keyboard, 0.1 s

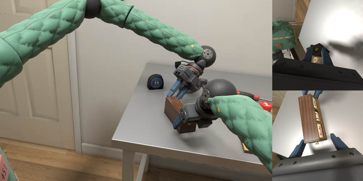R 202 458 692, -16 82 55, 96 1 28, 85. L 167 440 843, -58 69 -44, 68 71 20, 28. Camera 495, 2 44 90, 100 -5 0

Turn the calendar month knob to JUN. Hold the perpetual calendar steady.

R> f1 w2 L> a2 f1 s1
